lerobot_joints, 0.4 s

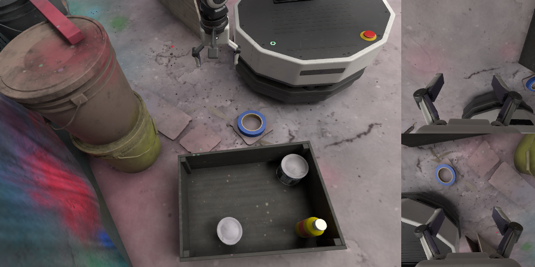R joints 116 35 137 31 29 -60, 313 -345 316, 0 0 -100, 0 -100 0, 96. L joints 105 0 88 0 -17 0, 563 248 270, 0 0 -100, 0 -100 0, 96. Torso joints 203. Camera 808 -330 793, -47 -11 -87, -2 99 -11
{"right_j1.pos": 115.9, "right_j2.pos": 35.0, "right_j3.pos": 136.9, "right_j4.pos": 31.1, "right_j5.pos": 28.8, "right_j6.pos": -60.1, "right_grip.pos": 100, "left_j1.pos": 104.5, "left_j2.pos": 0.0, "left_j3.pos": 87.7, "left_j4.pos": -0.1, "left_j5.pos": -16.6, "left_j6.pos": 0.2, "left_grip.pos": 100, "t1.pos": 203.4}

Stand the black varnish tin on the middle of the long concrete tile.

{"right_j1.pos": 115.9, "right_j2.pos": 34.8, "right_j3.pos": 136.9, "right_j4.pos": 30.9, "right_j5.pos": 28.8, "right_j6.pos": -59.8, "right_grip.pos": 100, "left_j1.pos": 104.5, "left_j2.pos": -0.1, "left_j3.pos": 87.8, "left_j4.pos": -0.1, "left_j5.pos": -16.5, "left_j6.pos": 0.2, "left_grip.pos": 100, "t1.pos": 160.2}
